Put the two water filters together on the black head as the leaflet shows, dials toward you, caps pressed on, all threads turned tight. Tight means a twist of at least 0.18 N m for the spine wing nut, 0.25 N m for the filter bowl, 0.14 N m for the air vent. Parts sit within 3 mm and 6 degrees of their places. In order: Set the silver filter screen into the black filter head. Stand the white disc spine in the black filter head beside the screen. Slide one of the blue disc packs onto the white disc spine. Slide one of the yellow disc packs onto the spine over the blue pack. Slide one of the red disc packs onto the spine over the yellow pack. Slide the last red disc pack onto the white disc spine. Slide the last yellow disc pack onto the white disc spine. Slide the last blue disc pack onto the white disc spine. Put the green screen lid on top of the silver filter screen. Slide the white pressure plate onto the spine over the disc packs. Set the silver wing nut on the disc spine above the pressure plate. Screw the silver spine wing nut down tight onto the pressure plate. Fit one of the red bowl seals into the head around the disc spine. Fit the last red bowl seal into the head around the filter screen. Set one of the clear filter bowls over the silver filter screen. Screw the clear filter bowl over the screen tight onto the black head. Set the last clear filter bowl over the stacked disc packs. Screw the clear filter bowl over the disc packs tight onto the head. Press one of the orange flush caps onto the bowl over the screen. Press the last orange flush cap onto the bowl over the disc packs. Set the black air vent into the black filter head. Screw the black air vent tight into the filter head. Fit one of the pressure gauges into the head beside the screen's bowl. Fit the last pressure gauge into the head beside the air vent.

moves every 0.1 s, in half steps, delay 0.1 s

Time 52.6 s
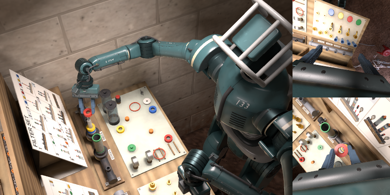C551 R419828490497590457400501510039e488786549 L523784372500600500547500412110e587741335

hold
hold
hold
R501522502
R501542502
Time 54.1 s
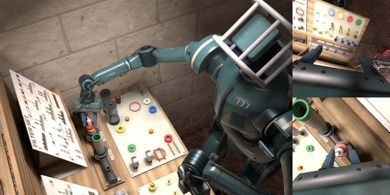C551 R418854490496590457401500510039e489795543 L523784373500600500547500412110e587741335

hold
R500502500500500500513
hold
hold
R500500500
hold
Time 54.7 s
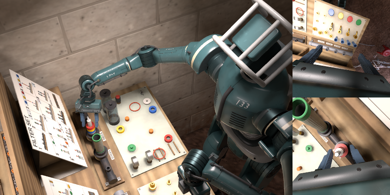C551 R418854490496590457401500510052e489795543 L523784373501600500547500412110e587741335

hold
R500472500
R500440500
R500410500
R503398501
R522404500502498499500
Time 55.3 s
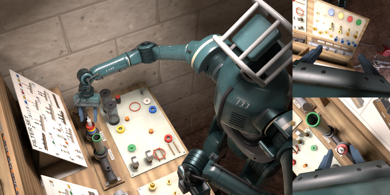C551 R418841490496590457401500510052e489791546 L523784373501600500547500412110e587741335

R544424497506496498500
R570478497511496498500
R588526495513496498500
R598556495515494497500
R598560495513492498500
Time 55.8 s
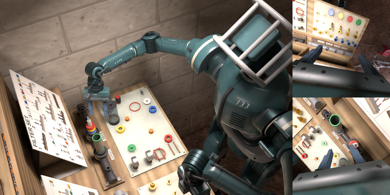C551 R434833489498593464400500507052e493785555 L523784373501600500547500412110e587741335

R596562496513494498500
R594562498513494498500
R594560498513494498500
R594558498513494498500
R594556498514494500500
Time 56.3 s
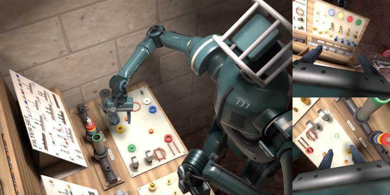C551 R458849489500597476400500502052e500784564 L523784373501600500547500412110e587741335

R594556498514494500500
R594556498513496498500
R597556498512496499500
R597554498512494499500
R597552498512494499500
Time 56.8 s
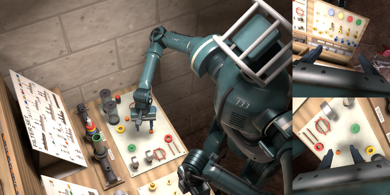C551 R483863488501599488400500497052e504788565 L523784373501600500547500412110e587741335

R597550501513496501500
R595546502513496501500
R578536501509496499500
R556526501506498498500
R527514501
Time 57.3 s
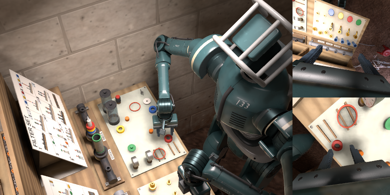C551 R506875489501600498400501493052e508798563 L523784373501600500547500412110e587741335

hold
R500500500
hold
R500502500
R500518500
R501536502
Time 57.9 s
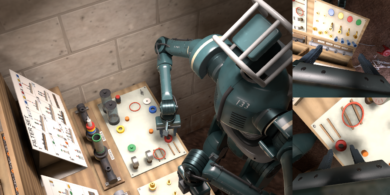C551 R508876489501600499400501493052e509800562 L523784373501600500547500412110e587741335

R502540499
R500534500
R500520500
R500508500
hold
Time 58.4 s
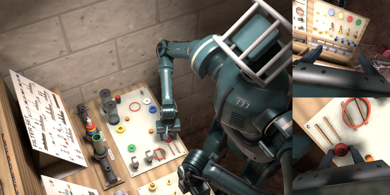C551 R509884489501600499400501493052e510803560 L523784373501600500547500412110e587741335

R500500500500498500484
hold
hold
hold
hold
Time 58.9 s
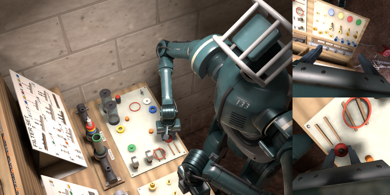C551 R509884489501600499400501493039e510803560 L523784373501600500547500412110e587741335

hold
R497472499500502500500
R490446499
R460438500501508502500
R428442500501516502500
R408448499500520500500
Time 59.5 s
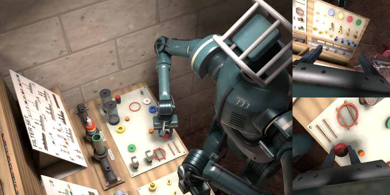C551 R503874488500600499400500497039e508800562 L523784373500600500547500412110e587741335

R403450499499522498500
R405452501500522500500
R405450501500522500500
R405450501500522500500
R405448501500524500500
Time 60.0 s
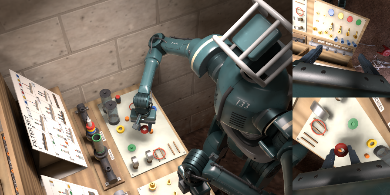C551 R478861488501600499401501516039e502794560 L523784373500600500547500412110e587741335

R406446502501524502500
R407446504501524502500
R407448504500524500500
R404446504500524500500
R406446502500524500500
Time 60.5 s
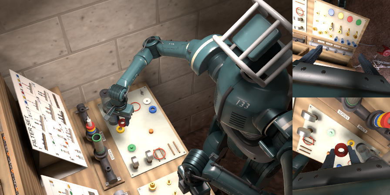C551 R454847489501600499407502537039e496792554 L523784373500600500547500412110e587741335

R407446504499524503500
R407446504499526503500
R407446504501526502500
R408448503500524500500
R411454504500522500500
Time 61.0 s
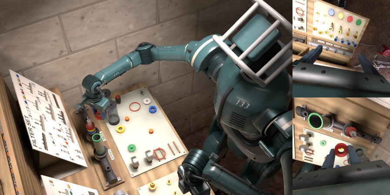C551 R430833490501600498418502557039e486790542 L523784373500600500547500412110e587741335

R437484503501516502500
R463512503501510502500
R485520503
hold
hold
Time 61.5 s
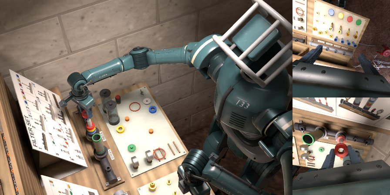C551 R418831490501600498424502565039e480786532 L523784373501600500547500412110e587741335

hold
R501520502
R501538502
R501546502
R500542500
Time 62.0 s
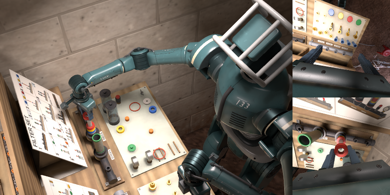C551 R418836491501600498424501565039e481788532 L523784373501600500547500412110e587741335

R500538500
R500536500
R500540500
R501556502
R498546501
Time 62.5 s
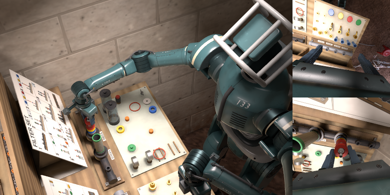C551 R418846491501600498424502565039e482791531 L523784372500600500547500412110e587741335

R500526500
R498512501
hold
hold
R499502503500500500513
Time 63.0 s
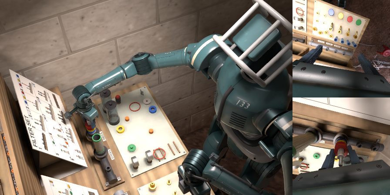C551 R418851490500600498424501565039e483793530 L523784373500600500547500412110e587741335

hold
hold
hold
R501498497
hold
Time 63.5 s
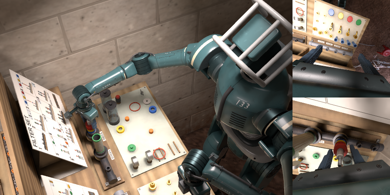C551 R418852491500600498424502565052e483793531 L523784373501600500547500412110e587741335

hold
hold
R500472500
R501444502498502501500e498488511
R511422505497512502500
R523428509493520504500
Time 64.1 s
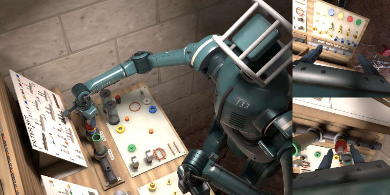C551 R418846491500600498424501565052e483792532 L523784373501600500547500412110e587741335

R531450511493528507500
R535480513492532510500
R535498513492534510500
R536500515491536511500
R535500513492536513500
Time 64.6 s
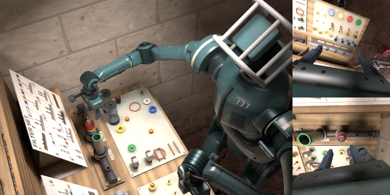C551 R426836494492599493443501582052e488791545 L523784373501600500547500412110e587741335

R536500515494536513500
R535500513496534512500
R533498514494534513500
R534500516494534513500
R535500517496534512500
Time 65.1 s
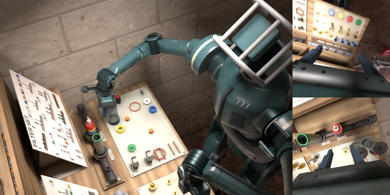C551 R435835497478597492471501596052e497789558 L523784373501600500547500412110e587741335

R535500517499534513500
R534498516499536513500e522486526
R535504517500536514500e522490522
R535518517500534514500
R530550516501528512500
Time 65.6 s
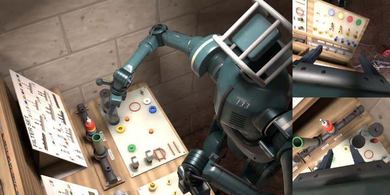C551 R444835502465594500502501600052e503784566 L523784373501600500547500412110e587740335

R522582512501522509500
R513602506501512504500
R506608501
R501608502500502500500
R500604500
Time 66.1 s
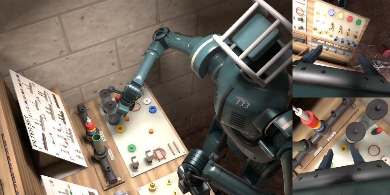C551 R449856505459591507519501598052e508792566 L523784373501600500547500412110e587740335

R500584500
R500560500
R501530502
R501510502
R500500500
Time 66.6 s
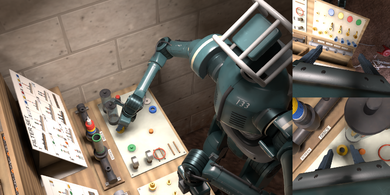C551 R449875505459591507519501598052e510801562 L523784373500600500547500412110e587740335

hold
R500502500
R500518500
R502536499
R502542499
R500534500
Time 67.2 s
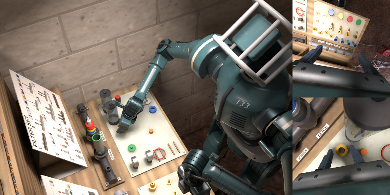C551 R449880505459591507519501598052e511803560 L523784373501600500547500412110e587740335

R499518498
hold
R500500500
R500500500500500500484
hold
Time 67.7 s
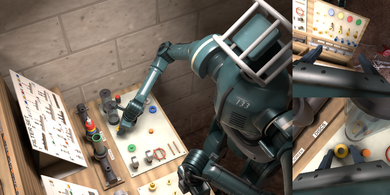C551 R449884505459591507519501598052e511806559 L523784373501600500547500412110e587740335

hold
hold
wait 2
R500474500
R500444500
R498414501
